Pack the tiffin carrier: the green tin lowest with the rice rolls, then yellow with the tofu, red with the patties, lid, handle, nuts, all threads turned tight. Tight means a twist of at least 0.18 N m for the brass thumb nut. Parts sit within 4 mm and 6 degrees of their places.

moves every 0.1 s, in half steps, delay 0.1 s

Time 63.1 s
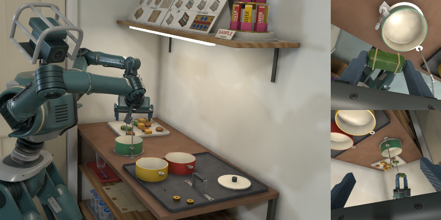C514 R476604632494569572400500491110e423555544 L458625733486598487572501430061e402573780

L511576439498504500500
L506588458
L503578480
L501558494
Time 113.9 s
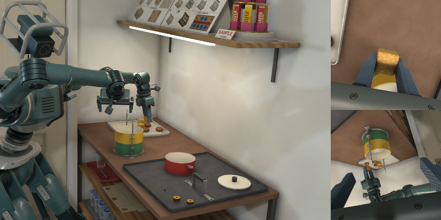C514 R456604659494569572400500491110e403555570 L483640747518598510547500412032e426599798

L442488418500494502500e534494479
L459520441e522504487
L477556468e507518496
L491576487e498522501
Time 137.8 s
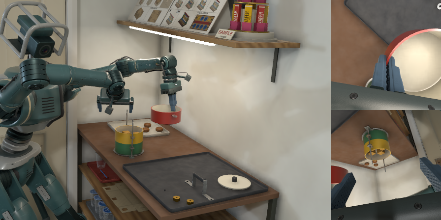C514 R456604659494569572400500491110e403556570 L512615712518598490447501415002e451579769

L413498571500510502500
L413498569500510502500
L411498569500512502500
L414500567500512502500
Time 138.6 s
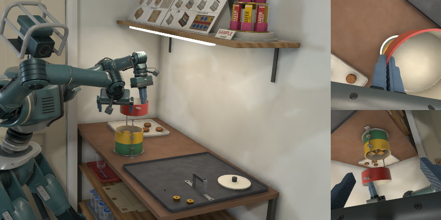C514 R456604659494569572400500491110e403556570 L479619740516598488436501423002e422588800

L483556512
L493550504498502501500
L498532501
hold
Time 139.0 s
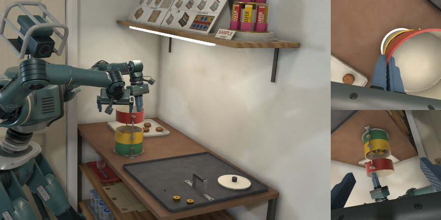C514 R456604659494569572400500491110e403556570 L476629742515598487435500424002e418591802

hold
hold
L500500500
L502506499500502500500
L503510497
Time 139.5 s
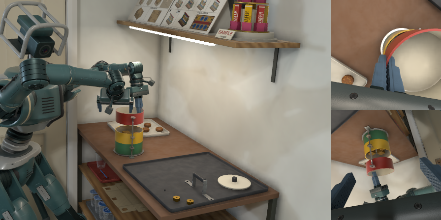C514 R456604659494569572400500491110e403556570 L477630741515598487434500425002e418591802

L502510499
L500510500
L498510500
L498508500
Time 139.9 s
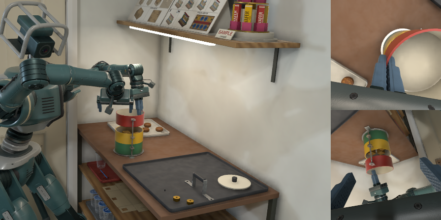C514 R456604659494569572400500491110e403556570 L477632741516598487434501425002e418592802

L500504500
hold
hold
L498516500
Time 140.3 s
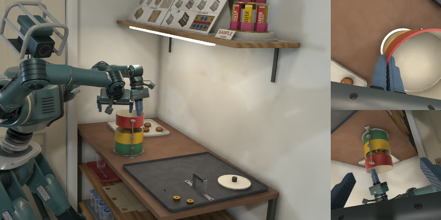C514 R456604659494569572400500491110e403556570 L477633741515598487434501425002e418592802

L498532500
L500534500
L500526500500500500514
L498514500
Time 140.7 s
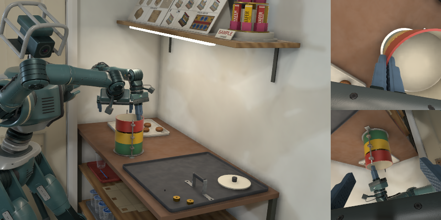C514 R456604659494569572400500491110e403556570 L477639741516598487434501425007e417593803

L498506500
hold
hold
hold
L502468500500500502537
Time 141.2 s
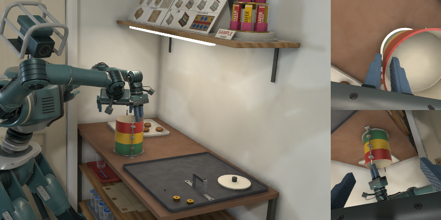C514 R456604659494569572400500491110e403556570 L477640741516598487434501425016e417593803

L504442509500498502500
L513452540501488504500
L521482573501478506500
L527510591500474508500
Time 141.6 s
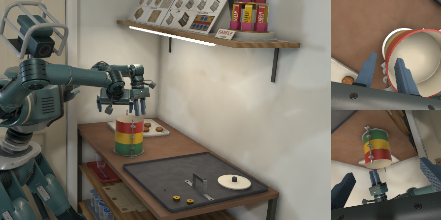C514 R456604658494569572400500491110e403556570 L479631747514598488439499421041e416592803

L530530598502472509500
L530538598502470509500
L529538600502470509500
L530538598504470507500
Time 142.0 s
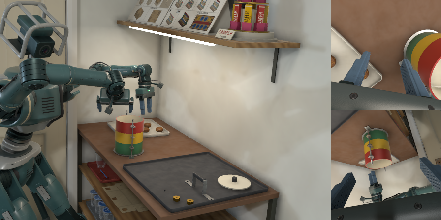C514 R456604659494569572400500491110e403556570 L485637768509599491457496410053e413594805

L532538598504470507500
Re500500500 L530538598504470507500e514496495
L530538598505470505500
L532536598505470505500
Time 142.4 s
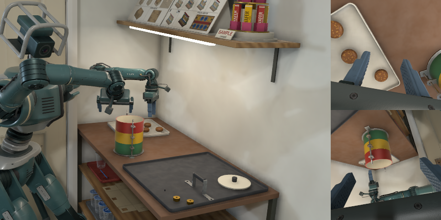C514 R456604659494569572400500491110e403556570 L491646789505600495479496402053e415594804

L530538598505472505500
L529540593505472505500
L525542582505476505500
L518546554505484503500
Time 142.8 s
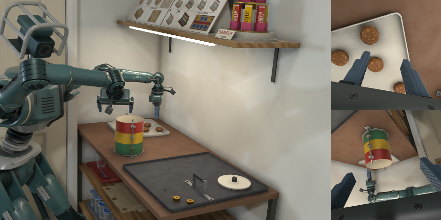C514 R456604659494569572400500491110e403556570 L497654809501600498500498400053e424595799

L510548527504492501500
L504530507
L502510500
hold
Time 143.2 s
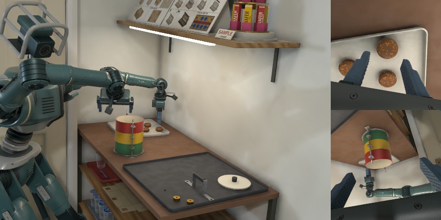C514 R456604659494569572400500491110e403556570 L499662815499600500505500400053e427597797

hold
hold
hold
L502526499
L502550499
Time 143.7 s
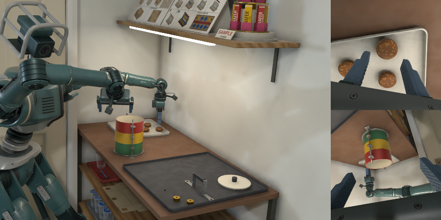C514 R456604659494569572400500491110e403556570 L499664815500600500505500400053e427597797

L502560499
L500550500
L500530500
L500510500
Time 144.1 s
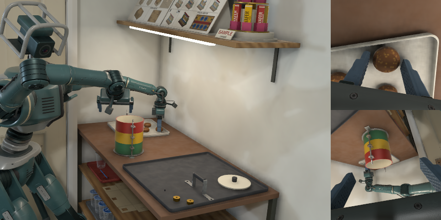C514 R456604659494569572400500491110e403556570 L500674815500600500505500400053e429601795

hold
L500498500500500500497
L500498500500500500496
L500500500
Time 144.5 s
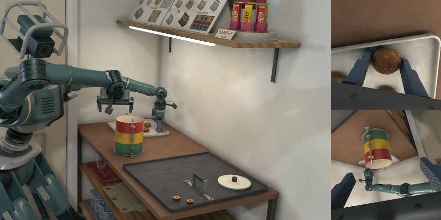C514 R456604659494569572400500491110e403556570 L500674815500600500505500400049e429601795

L500500500500500500497
hold
L500500500500500500497
hold
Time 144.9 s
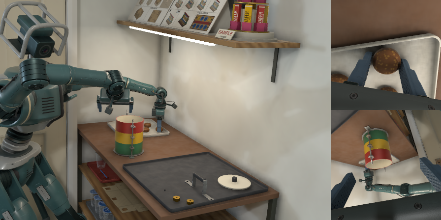C514 R456604659494569572400500491110e403556570 L500674815500600500505500400043e429601795

L500500500500500500497
hold
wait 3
L500468500
L500436498
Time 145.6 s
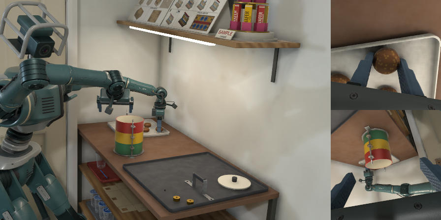C514 R456604659494569572400500491110e403556570 L500672815500600500505500400041e429600796

L497410487500502500500
Re500500500 L490402473500504500500e473466518
L486410449500508500500e465470518
L478426429500514500500
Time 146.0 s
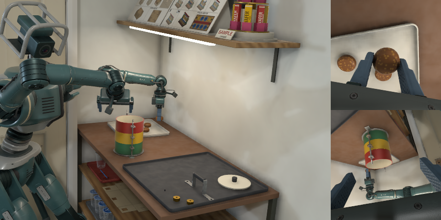C514 R456604659494569572400500491110e403556570 L498652809500600500502500400041e423594800

L474448413500516502500
L470460402500518502500
L469468398498520500500
L469470398498520500500
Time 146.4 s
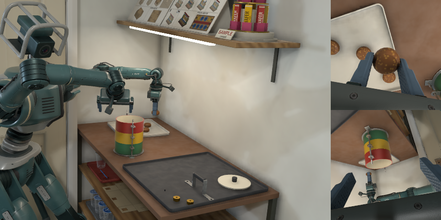C514 R456604659494569572400500491110e403556570 L492642789501600501488501401041e418593802

L470470396500518502500
L470470396500518502500
L470470396498520501500
L469472398498520501500e522482487
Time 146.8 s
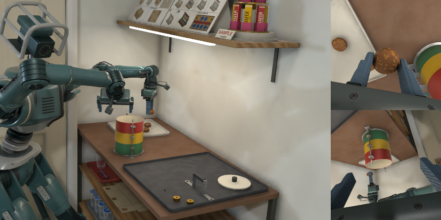C514 R456604659494569572400500491110e403556570 L485636767500600501475501403041e419592802

L471472398500518502500e529482484
L470470396500518500500e536484478
L469470398500520502500e542484473
L471470398498520501500e542480471
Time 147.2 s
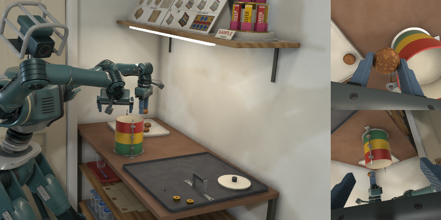C514 R456604659494569572400500491110e403556570 L479629745500600501461501408041e427588797

L471474400498518501500
L473484409500516500500
L482510438500512500500
L491532469
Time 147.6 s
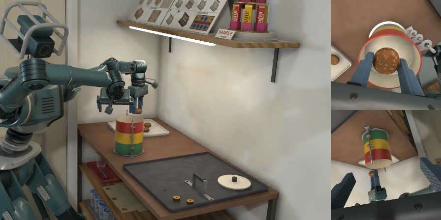C514 R456604658494569572400500491110e403556570 L473627726500600501451501413041e435585790

L497528489
hold
hold
hold
L501524502
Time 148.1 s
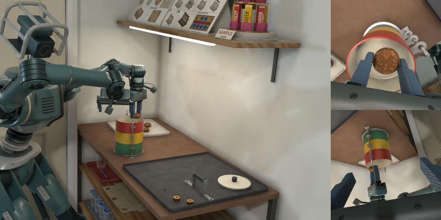C514 R456604659494569572400500491110e403556570 L473630725500600500450500413041e436586790

L501550502500502500500
L502560500
L500558500
L500548500
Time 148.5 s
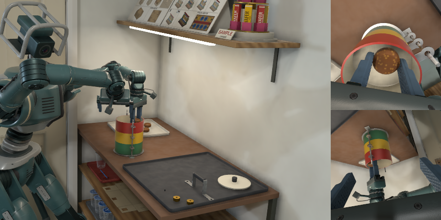C514 R456604659494569572400500491110e403556570 L473640725500600500449500414041e436590790

L500534500498500500507
L500518500
hold
hold
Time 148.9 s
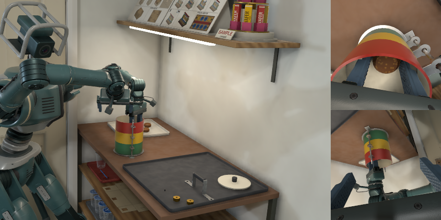C514 R456604659494569572400500491110e403556570 L473647725500600500449500414048e436591791

hold
hold
L502466500e501480496
L502432500500500500505
L500404500
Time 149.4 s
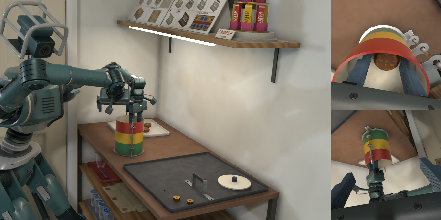C514 R456604659494569572400500491110e403556570 L473639725500600499449500414051e435588790

L499398504
L502408525501498502500
L504432550503496505500
L506480576502494507500
